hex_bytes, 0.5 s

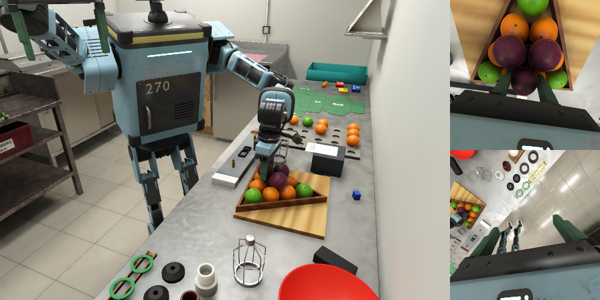R -273 91 544, 5 100 -7, -83 0 -56, 110. L 137 524 824, 0 100 0, -45 0 -89, 50. Base. Camera 608, 0 47 88, 100 0 0

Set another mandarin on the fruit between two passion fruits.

8008008008008008000007FC7F483B800800800675800800800
